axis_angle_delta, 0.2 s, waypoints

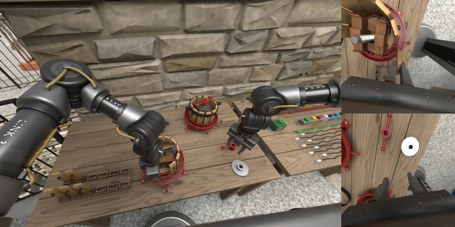R 400 -350 211, 0 1 -100, -83 -56 0, 50. L 336 36 205, 0 1 -100, -100 -6 0, 11. Base. Camera 129 -10 774, 68 -8 -73, -12 -99 0

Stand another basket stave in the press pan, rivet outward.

right position: 0.0 0.1 0.0
left position: -0.9 -4.1 0.2; rotation: -0.96 0.28 -0.07 0.5; gripper: 0.0
base: 0.0 0.0 0.0
